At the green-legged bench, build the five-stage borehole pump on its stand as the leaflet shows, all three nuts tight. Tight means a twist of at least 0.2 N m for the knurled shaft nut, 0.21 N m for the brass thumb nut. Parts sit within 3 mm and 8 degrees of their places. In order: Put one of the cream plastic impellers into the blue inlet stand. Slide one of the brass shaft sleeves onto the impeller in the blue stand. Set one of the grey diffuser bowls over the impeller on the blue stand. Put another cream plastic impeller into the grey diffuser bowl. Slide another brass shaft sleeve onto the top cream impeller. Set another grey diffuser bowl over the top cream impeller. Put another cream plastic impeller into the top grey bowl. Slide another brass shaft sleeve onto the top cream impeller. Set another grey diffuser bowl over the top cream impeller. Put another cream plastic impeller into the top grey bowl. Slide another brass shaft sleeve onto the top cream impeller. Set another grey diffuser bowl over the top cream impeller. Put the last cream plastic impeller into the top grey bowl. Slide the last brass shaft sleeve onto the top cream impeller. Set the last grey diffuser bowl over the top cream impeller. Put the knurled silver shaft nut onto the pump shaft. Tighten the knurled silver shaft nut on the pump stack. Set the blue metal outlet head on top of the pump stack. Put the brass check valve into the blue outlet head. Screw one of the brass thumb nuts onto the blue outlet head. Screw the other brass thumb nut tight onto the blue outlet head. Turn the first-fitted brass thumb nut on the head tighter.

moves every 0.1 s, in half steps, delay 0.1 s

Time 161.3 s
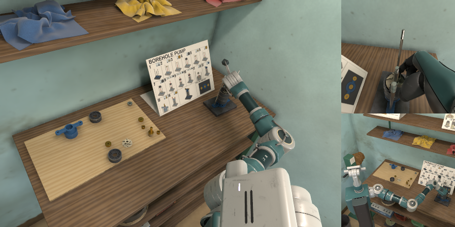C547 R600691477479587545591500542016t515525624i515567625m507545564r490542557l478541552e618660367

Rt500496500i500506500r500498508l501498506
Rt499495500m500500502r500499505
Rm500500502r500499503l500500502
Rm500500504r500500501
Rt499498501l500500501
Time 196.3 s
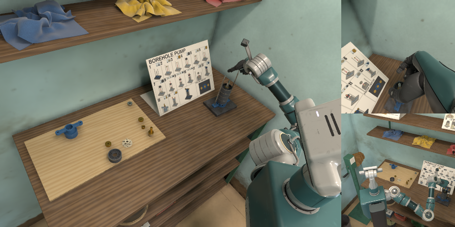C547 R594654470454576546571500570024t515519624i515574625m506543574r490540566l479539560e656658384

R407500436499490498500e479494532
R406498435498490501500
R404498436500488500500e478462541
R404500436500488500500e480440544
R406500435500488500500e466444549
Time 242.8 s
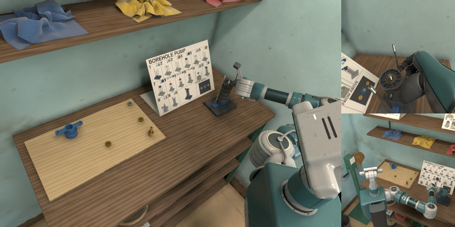C547 R602683475463573558584499555032t515513624i515577625m506545563r490542556l478542551e663631383

Re496500505
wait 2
Rt501512499i501490499r500501499
Rt500505500i500495500
Rt500499500i500501500r500499500
Rr500499501
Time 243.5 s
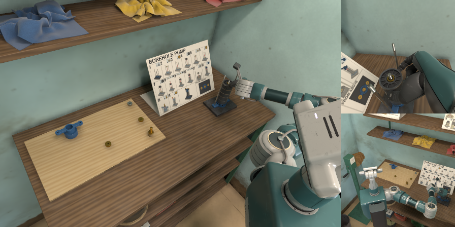C547 R602683475463573558584499555034t516512625i515578626m506545563r490542556l478542551e662631383

Rt500498500i500501500
Rt500498500i500502500
Rt500496500i500504500
Ri500505500m500499505r500499504l500498503
Rt499499500m500500506l501497505
Rm500500506r500499507l500499503
Rm500500506l501499505
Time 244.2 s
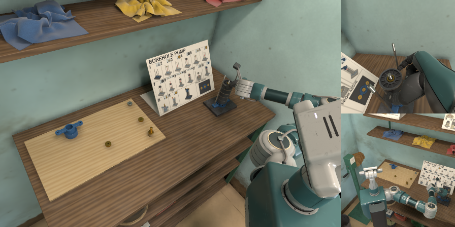C547 R602683475463573558584499555041t515508625i515584626m506544568r490540560l478540554e662631383

Rm500499505r500500504
Rm500499504r500500502l501499504
Rr500500502
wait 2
R500486493
R507468485
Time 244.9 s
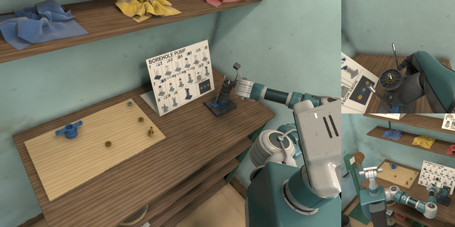C547 R602683475463573558584499555040t515509625i515584626m506543574r490540566l479539559e662631383

R509438481
R504412482e509468481
R482404488493500493500e490460510
R452410495483500487500e466458545
R423432506475500483500
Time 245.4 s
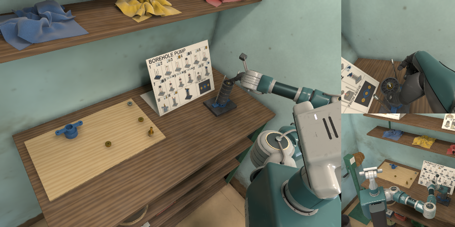C547 R603667471464574557584498555040t515509625i515584626m506543574r490540566l479539559e664624380

R411460510470500482500
R420478509474500484500
R441486503481500487500
R467490499490500493500
hold
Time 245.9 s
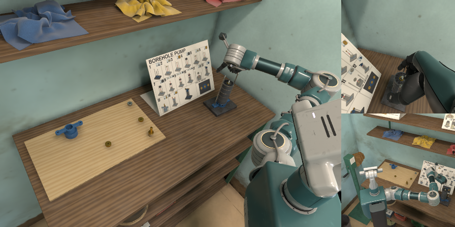C547 R586657473476589539583499555040t515509625i515584626m506543574r490540566l479539559e648616398

hold
hold
hold
hold
Ri501501500
Rt500497501i502505501m500500507
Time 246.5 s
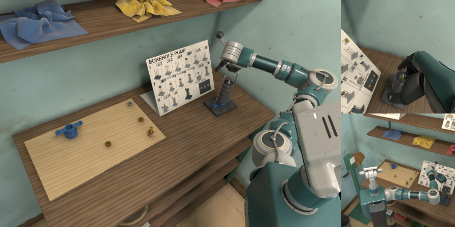C547 R584656473477590537583499555040t515509625i515584626m506543574r490540566l479539559e646616400

Rt500490501i504512501m499504525
Rt500483499i505515500m499528545
Rt501487499i506513499m499552542
Rt501488498i505508499m500552525
Ri503506498m502533506
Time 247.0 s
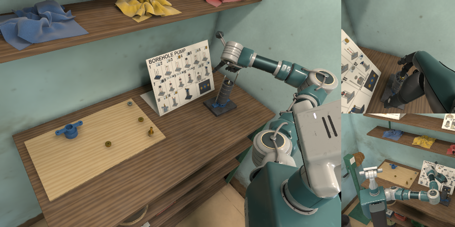C547 R584656473477590537583499555083t515493624i521602626m505579623r490540566l479539559e646616400

Rt500496499m501517500
Rm501509500
hold
R499498496
R506486488i501504499
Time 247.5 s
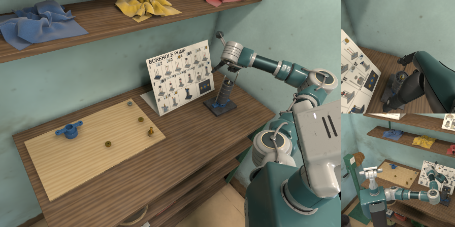C547 R584656473477590537583499555096t515488623i523602625m506606626r490540566l479539559e646616400

R512468476e513502488
R517448458499498498500e520500480
R512440445499496498500
R474466447496490498500
R429506460495482496500
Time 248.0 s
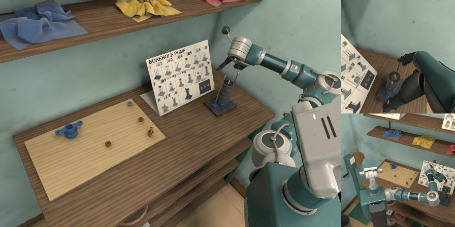C547 R587646464477590537582498557096t515488623i524606624m506606626r490540566l479539559e650615396

R399536469494478495500e452512547
R394544473495478496500t500502501i500495502m500498500
R397544471496480498500t500508501i500490501m500493499
R402544467496480498500t500512502i500486501m500489500
R402544467496480498500t500514501i500489500m500488500
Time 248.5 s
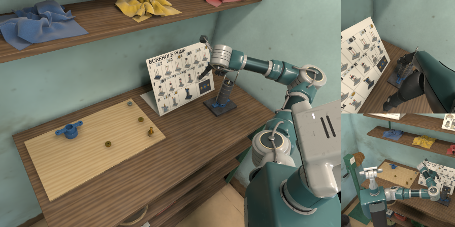C547 R563655457474592528571499571093t515491624i524598626m506601625r490540566l479539559e639616405

R403544469496480498500i500490499m500488500
R403546469499480498500i500489500m500488500e429532539
R403548469499480498500t500503498i500489500m500488500
R402546467499480498500t500508499i500488500m500488500
R403544469498480497500t500511500i500489500m500488500
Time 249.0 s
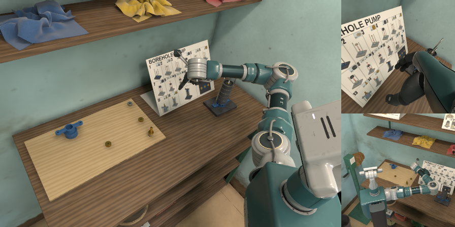C547 R538667449471594521557499582061t515505624i524580626m506582625r490540566l479539559e621623416

R403542469496478495500t500512500i500495500m500495500
R402542470496478495500t500511500i500497500m500495500
R400540471496478495500t500501500i500498500
R398536472495478494500t500504499i500495499m500494499r500500498l500500499
R399536479496476491500t500502500i500499500m500499500r501500500l500500501
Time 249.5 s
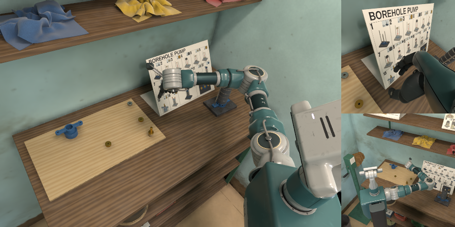C547 R512678442473595512540500591039t515518624i524571625m506572625r490540566l479539559e599633422

R400538488496476491500i500499500m500499500r501500500l500500501
R407546508497474490500t500506500i500498500m500498500r500500499l500500499
R417554528499474491500t499500500i500501500m500501500r499500500l501500500
R428562547498474494500t500501500i500502500
R440566561499476496500r500500501l500500501
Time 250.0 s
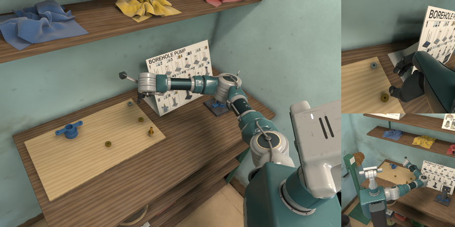C547 R487690444480598504519500598032t515523624i524569625m506570625r490540565l479539559e577643420

R452564567500478497500
R460560568502482499500
R472548557502486499500
R483534542503490500500
R495516524503494500500
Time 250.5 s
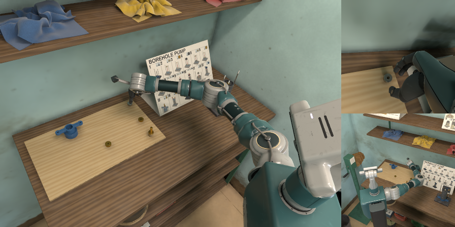C547 R476706459484599499503501600034t515522624i524571625m506572625r490540566l479539560e566649416

hold
R504496499501500502500
R503496498
hold
hold
R503496498
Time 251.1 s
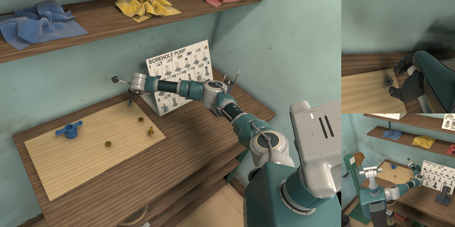C547 R475707462483599500501500600034t515522624i524571625m506572625r490540566l479539560e565650416

R506496498
hold
hold
hold
R498510497
R493524497
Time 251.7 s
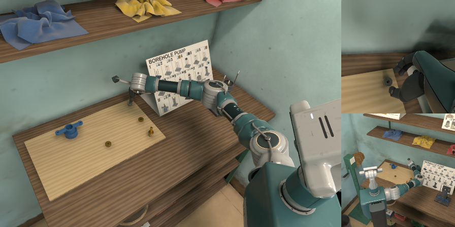C547 R476707462483599500501500600034t515522624i524571625m506572625r490540566l479539560e566650416

R492534496
R492536496
R496532495
R500526497
hold
